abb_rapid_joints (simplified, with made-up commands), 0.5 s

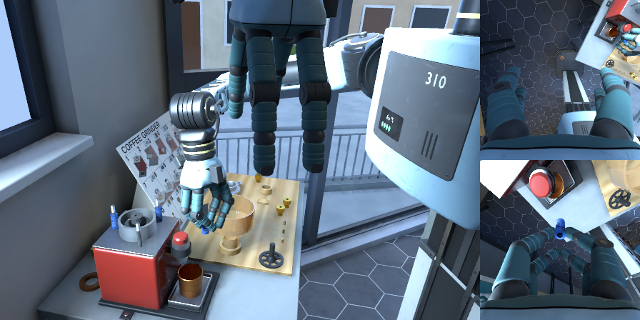R joints 70 48 -80 111 -94 84 28, 411 -129 212, -11 17 -98, -84 -54 0, 10, tips 19 -13 131, 19 14 131, -19 7 129, -19 -8 129. L joints 142 43 -109 107 -50 97 -30, 383 152 506, 0 0 -100, 0 -100 0, 112, tips 19 66 131, 19 -66 131, -19 -66 131, -19 66 131. Torso joints 785. Base. Camera 460 435 605, -17 -89 -42, -98 17 3
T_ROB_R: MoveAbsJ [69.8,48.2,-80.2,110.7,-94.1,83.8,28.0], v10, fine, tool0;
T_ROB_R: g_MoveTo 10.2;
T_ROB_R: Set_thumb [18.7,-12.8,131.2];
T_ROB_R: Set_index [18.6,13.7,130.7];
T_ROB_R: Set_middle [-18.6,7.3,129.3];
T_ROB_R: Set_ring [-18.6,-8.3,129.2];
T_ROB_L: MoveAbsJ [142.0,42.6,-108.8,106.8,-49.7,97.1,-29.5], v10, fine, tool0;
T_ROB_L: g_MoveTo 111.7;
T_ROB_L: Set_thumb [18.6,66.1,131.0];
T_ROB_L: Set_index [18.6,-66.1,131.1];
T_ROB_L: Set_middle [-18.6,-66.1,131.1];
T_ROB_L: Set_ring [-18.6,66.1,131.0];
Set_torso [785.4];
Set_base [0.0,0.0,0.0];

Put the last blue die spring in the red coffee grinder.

T_ROB_R: MoveAbsJ [79.2,35.4,-77.5,82.5,-88.9,89.8,21.7], v300, fine, tool0;
T_ROB_R: g_MoveTo 0.0;
T_ROB_R: Set_thumb [18.7,-8.5,129.8];
T_ROB_R: Set_index [18.6,7.5,128.5];
T_ROB_R: Set_middle [-18.6,6.8,129.1];
T_ROB_R: Set_ring [-18.6,-8.3,129.1];
T_ROB_L: MoveAbsJ [142.0,42.6,-108.8,106.8,-49.6,97.2,-29.5], v10, fine, tool0;
Set_base [-0.1,0.0,0.0];
